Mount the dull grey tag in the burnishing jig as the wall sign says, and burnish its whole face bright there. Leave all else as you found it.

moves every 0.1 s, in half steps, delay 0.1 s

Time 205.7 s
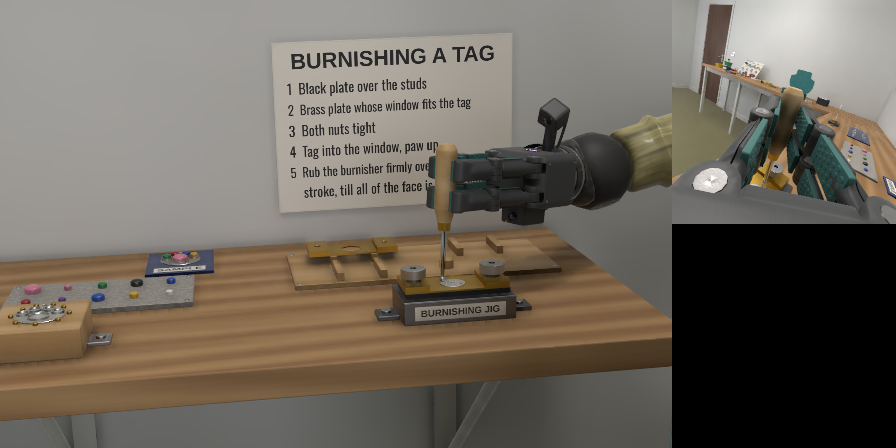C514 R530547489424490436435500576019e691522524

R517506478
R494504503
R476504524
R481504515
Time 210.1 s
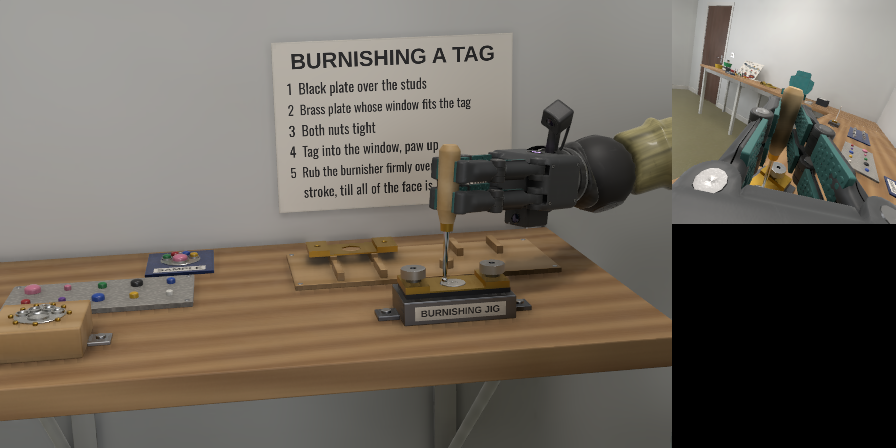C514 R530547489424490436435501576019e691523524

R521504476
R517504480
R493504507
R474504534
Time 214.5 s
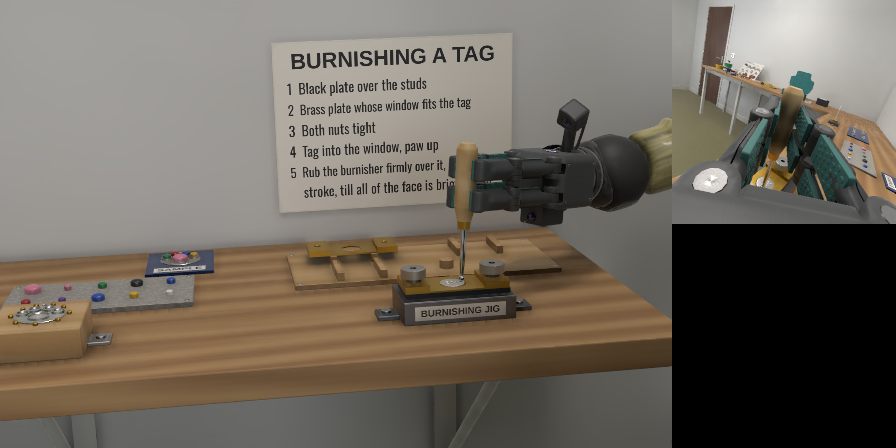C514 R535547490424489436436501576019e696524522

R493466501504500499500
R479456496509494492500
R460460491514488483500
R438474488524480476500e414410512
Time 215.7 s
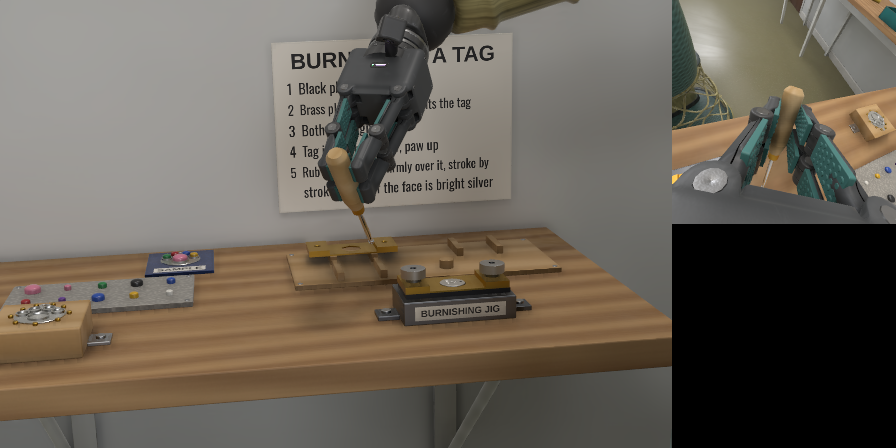C514 R503542480471564429407499537019e641479519

R461532471555468485500e386418421
R465534476557466489500e395424416
R468538481557466492500e405434411
R466540488555468496500e413442411
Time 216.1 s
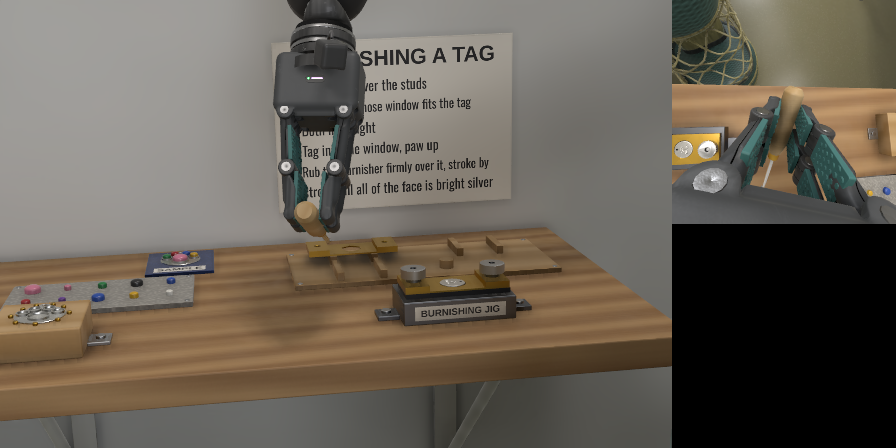C514 R494549474494590457401500513019e615461502

R466542494552470499500e422450412
R470544498544474502500e436464426
R476548501534480503500e448478444
R484554504520488503500e459494470
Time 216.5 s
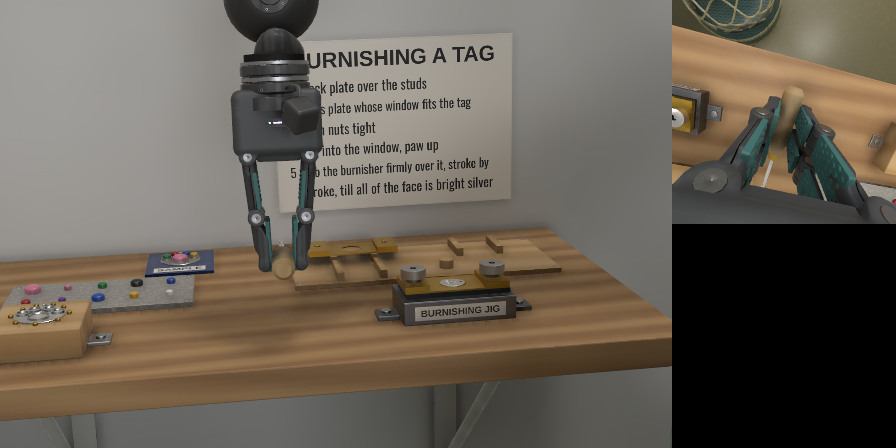C514 R487559473501600491400500491019e598451485

R491556503e469508494
R499554501e476512507
R500546500500500500500e480512508
R500532500
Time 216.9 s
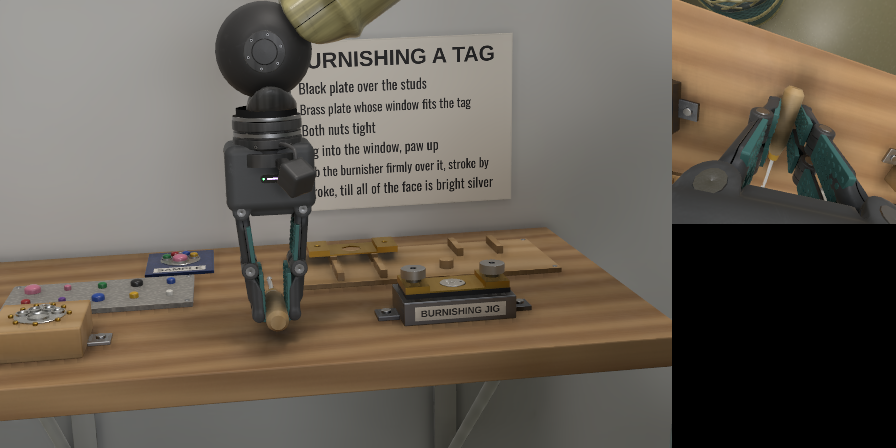C514 R485571474500600497401500488019e590451481

R501520499
R501508499
hold
hold
R500500500
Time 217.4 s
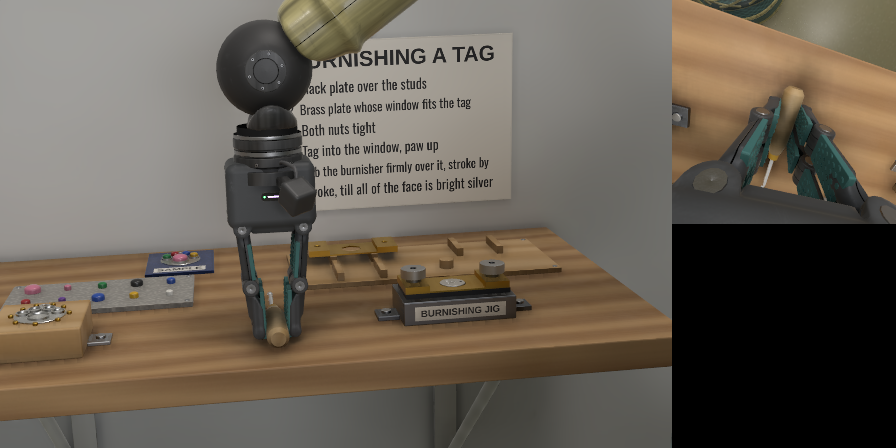C514 R485574474500600497401500488019e588452482

hold
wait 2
R500500500500500500531
hold
hold
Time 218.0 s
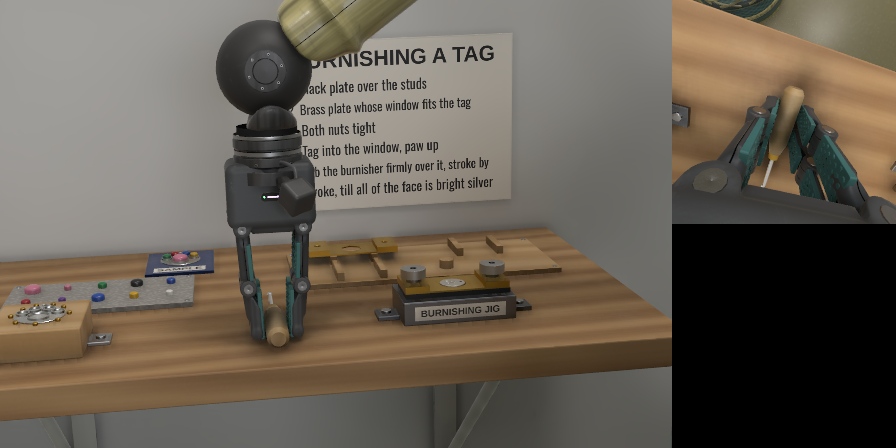C514 R485574474500600497401500488033e588452482

hold
R499498499
R500488500
R501472499
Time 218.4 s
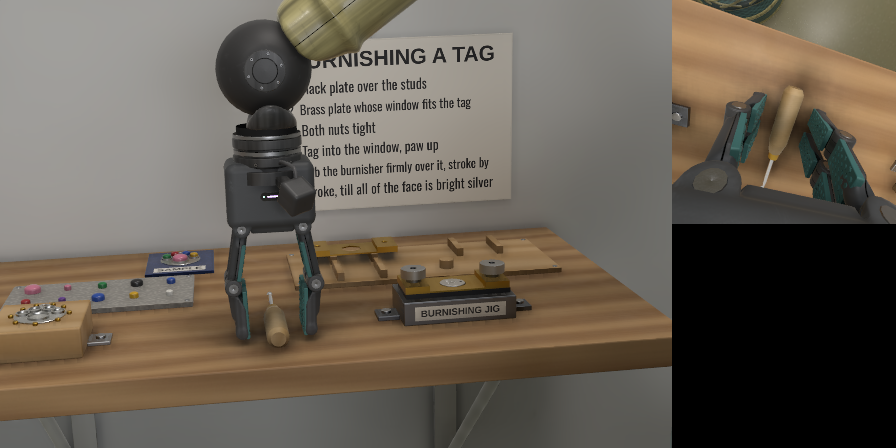C514 R485573474500600497401500488050e588452482

R501448499
R501428499e531484495
R500414500e535484493
R500410500e533482488
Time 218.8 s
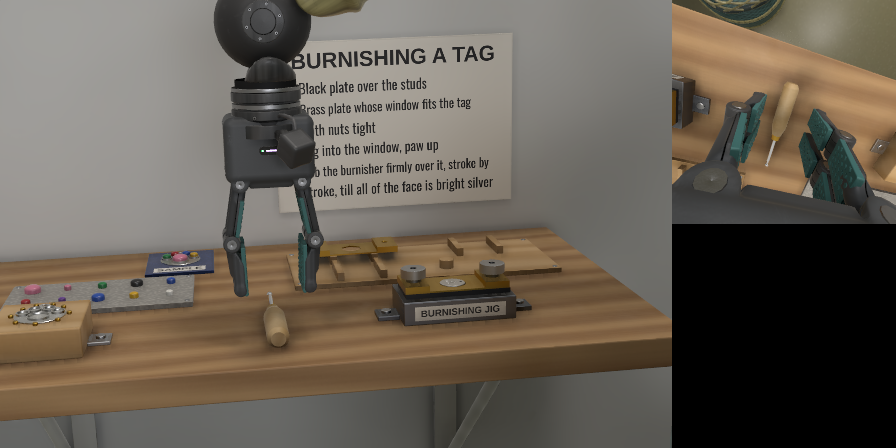C514 R485561474500600497401500488050e593450480

R499414499e528482486
R501424499e524484488
R500444500
R500464500
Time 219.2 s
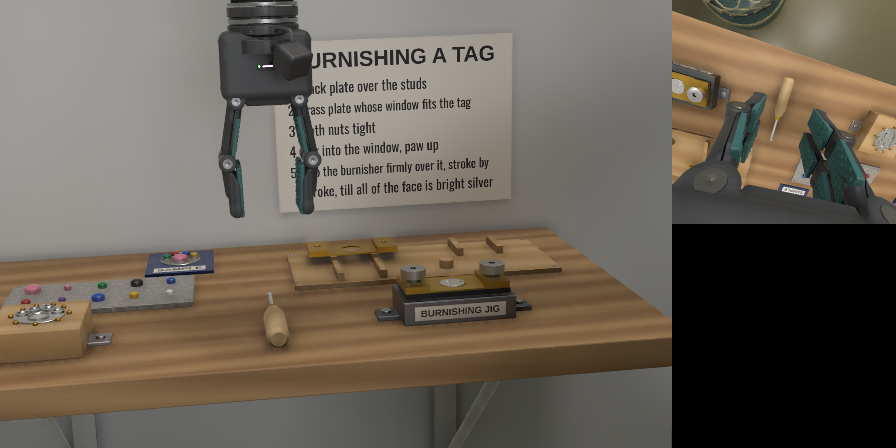C514 R486543474500600497401500488050e600446478

R499484499
R500496500
hold
hold
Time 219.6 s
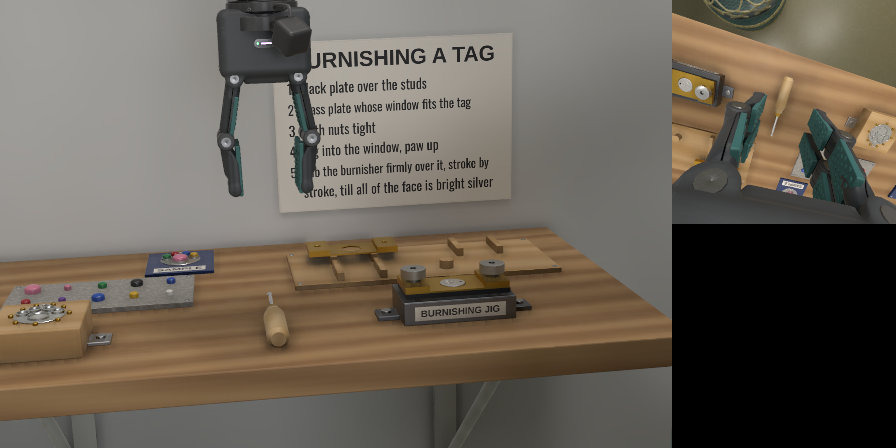C514 R485539474500600497401500488050e601445476

hold
hold
hold
hold
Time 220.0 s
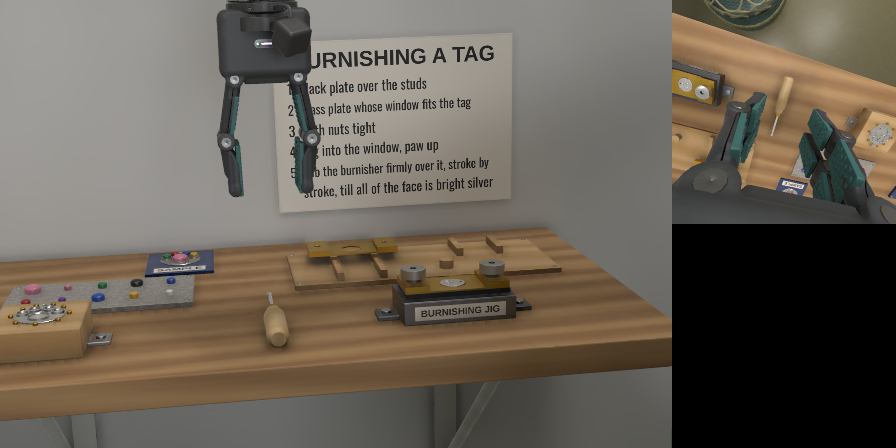C514 R485540474500600497401500488050e601445476

hold
hold
hold
hold
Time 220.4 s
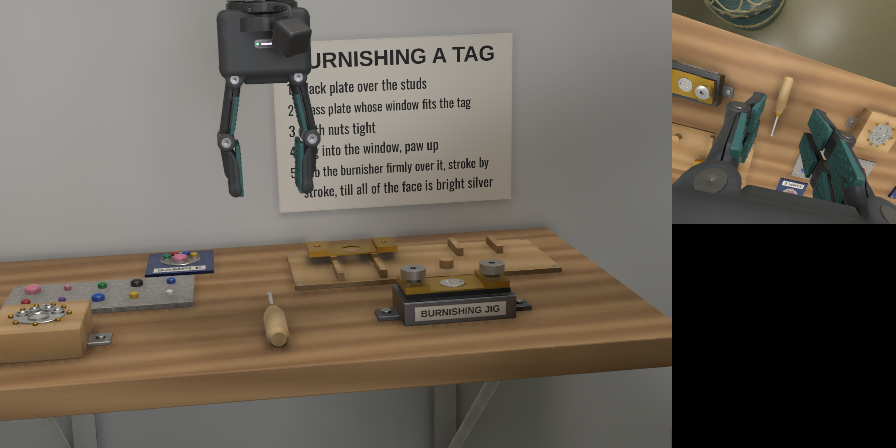C514 R485540474500600497401500488050e601445476

done
